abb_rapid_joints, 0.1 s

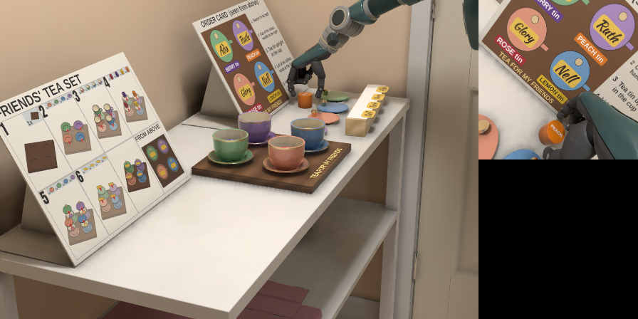R joints 32 72 -59 53 119 -29 -42, 486 -613 820, 0 0 -100, 100 -4 0, 34, tips 15 13 124, 15 81 126, 6 44 75, -10 40 66, -21 39 60. Torso joints 767. Base. Camera 141 1422 1433, 24 -90 -36, -97 -25 -2
MoveAbsJ [32.4,72.5,-58.8,53.4,119.4,-28.9,-41.9], vmax, fine, tool0;
g_MoveTo 34.0;
Set_thumb [15.2,13.1,124.1];
Set_index [15.2,80.6,125.5];
Set_middle [6.2,43.8,74.6];
Set_ring [-9.8,40.3,65.9];
Set_little [-21.4,38.6,59.6];
Set_torso [766.9];
Set_base [0.0,0.0,0.0];

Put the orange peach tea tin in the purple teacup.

MoveAbsJ [32.4,72.5,-58.8,53.5,119.3,-28.9,-41.8], vmax, fine, tool0;
g_MoveTo 21.2;
Set_thumb [15.2,23.3,124.1];
Set_index [15.2,70.3,125.5];
Set_middle [6.2,43.8,74.7];
Set_ring [-9.9,40.3,65.9];
Set_little [-21.2,38.5,59.6];
